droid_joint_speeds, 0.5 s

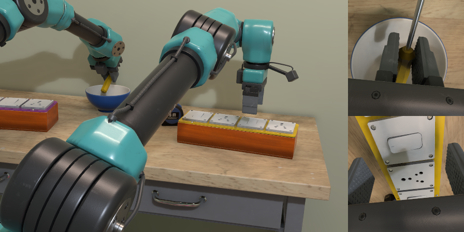R joints -13 72 33 -20 80 -85, 847 -123 123, 0 0 -100, -98 -22 0, 91. L joints 7 60 56 -40 30 -151, 912 412 112, 57 12 -81, 22 -97 1, 19. Camera -400 -595 506, 82 48 -31, 51 -86 3

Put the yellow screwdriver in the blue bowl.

[0.00, 0.00, 0.00, 0.00, 0.00, 0.00, 0.03, 0.04, 0.07, 0.04, -0.12, -0.10, 0.11, 0.99]
